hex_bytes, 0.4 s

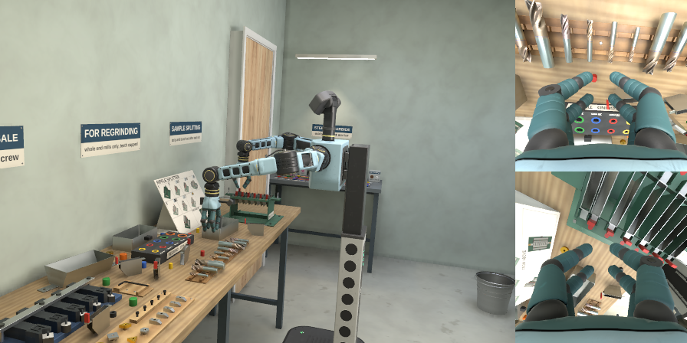R -72 421 2366, -4 100 0, 99 3 17, 22, tips 18 -19 131, 19 19 131, -19 19 131, -19 -19 131. L -169 489 1729, 0 100 0, -23 0 -97, 22, tips 19 19 131, 19 -19 131, -19 -19 131, -19 19 131. Base. Camera 623, 1 14 99, 100 -5 0

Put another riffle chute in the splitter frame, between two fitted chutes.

4BC7988EC7D5836D94CD3800800800800800800800800800800800800800800800800800800CDF800800800800800800800800800800800800800800800
